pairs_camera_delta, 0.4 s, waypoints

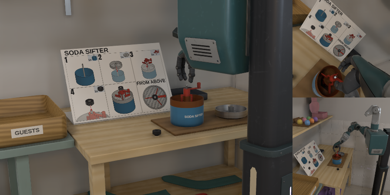R 144 -71 1541, 2 97 23, -42 -20 89, 36, tips 15 21 124, 24 72 126, 7 72 126, -10 41 66, -21 39 60. Base. Camera 466, -3 -97 -23

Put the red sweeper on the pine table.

position x=+1 y=+34 z=+9 rotation rx=-0.1 ry=+1.8 rz=+0.1 grip=-16 thumb thumb_x=+0 thumb_y=+7 thumb_z=+0 index index_x=+0 index_y=-9 index_z=+0 middle middle_x=+0 middle_y=-9 middle_z=+0 little little_x=+0 little_y=+0 little_z=+0
